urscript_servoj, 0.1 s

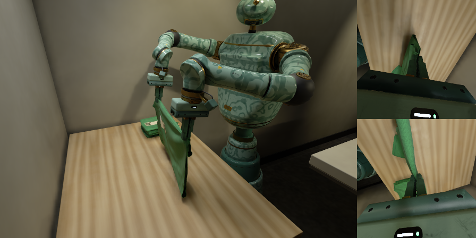R joints 110 15 -111 83 -106 87 -46, 529 -61 274, 13 -1 -99, 99 -7 13, 4. L joints 79 43 -66 82 112 -116 -21, 565 294 262, 13 -2 -99, 99 -7 13, 4. Torso joints 391. Base. Camera 824 774 560, -40 -82 -40, -90 43 0
servoj([1.9199, 0.2673, -1.9307, 1.4565, -1.8483, 1.5186, -0.8024]) # right
rq_move(246) # right
servoj([1.3862, 0.7569, -1.1510, 1.4293, 1.9621, -2.0323, -0.3675]) # left
rq_move(246) # left
set_torso([0.391])
set_base([0.000, 0.000, 0.0000])

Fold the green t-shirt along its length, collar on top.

servoj([1.8339, 0.2254, -1.9602, 1.3214, -1.9272, 1.4005, -0.8012]) # right
rq_move(255) # right
servoj([1.3022, 0.6621, -1.0942, 1.2737, 1.7145, -1.8339, -0.5550]) # left
rq_move(243) # left
